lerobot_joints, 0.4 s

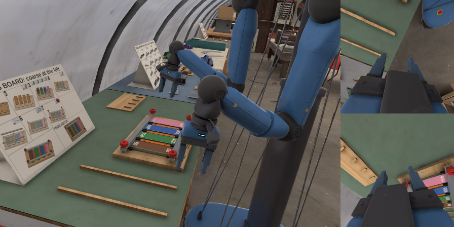R joints 34 -9 130 0 -113 107, 330 -386 120, 11 -8 -99, -62 78 -13, 60. L joints 6 1 120 0 -113 -114, 441 252 119, 13 2 -99, -94 32 -12, 60. Torso joints 709. Base. Camera 713 822 530, -30 -87 -38, -95 29 9
{"right_j1.pos": 34.4, "right_j2.pos": -8.8, "right_j3.pos": 129.9, "right_j4.pos": 0.1, "right_j5.pos": -113.3, "right_j6.pos": 106.9, "right_grip.pos": 64, "left_j1.pos": 5.7, "left_j2.pos": 0.7, "left_j3.pos": 120.0, "left_j4.pos": -0.1, "left_j5.pos": -113.2, "left_j6.pos": -114.5, "left_grip.pos": 64, "t1.pos": 708.7, "forward.pos": 0.0, "left.pos": 0.0, "turn_left.pos": 0.0}

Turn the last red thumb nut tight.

{"done": true}
